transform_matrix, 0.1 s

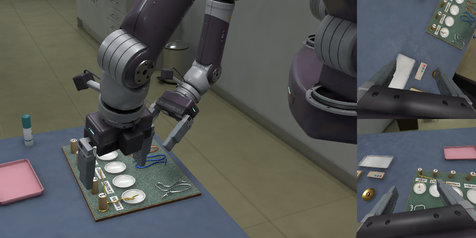R 455 67 152, 42 68 -60, 85 -53 0, 94. L 432 381 253, 21 -23 -95, -61 -79 6, 94. Camera 188 969 645, 20 -88 -43, -97 -24 3
right matrix: 0.315 0.850 0.422 0.455 0.508 -0.527 0.681 0.067 0.801 -0.001 -0.598 0.152; gripper: 0.094
left matrix: 0.767 -0.606 0.212 0.432 -0.563 -0.793 -0.232 0.381 0.308 0.059 -0.949 0.253; gripper: 0.094

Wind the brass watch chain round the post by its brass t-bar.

done
